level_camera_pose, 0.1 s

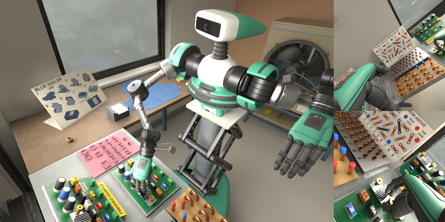R -89 718 473, 0 100 -1, -37 0 -93, 22, tips 17 28 124, 24 66 125, 6 65 125, -10 40 66, -22 39 59. L 330 389 348, 0 100 1, 73 0 69, 96, tips 15 12 123, 21 -106 124, 4 -106 125, -13 -107 122, -28 -104 102. Base. Camera 783, 0 57 82, 100 0 0
R478680368500600499463500407022t500500500i500500500m500500500r500500500l500500500 L582597337500600501573500569096t500500500i500500500m500500500r500500500l500500500 B500500500

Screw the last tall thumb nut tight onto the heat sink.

R473679373500600499463499407022t499500500m500500499
